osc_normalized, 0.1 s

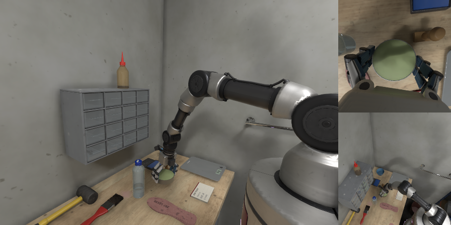R 590 -203 51, 20 -7 -98, -34 -94 0, 108. Camera 149 462 575, 52 -83 -19, -84 -54 3

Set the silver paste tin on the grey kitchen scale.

[-0.075, -0.104, 0.057, -0.001, -0.001, -0.052, -0.64]
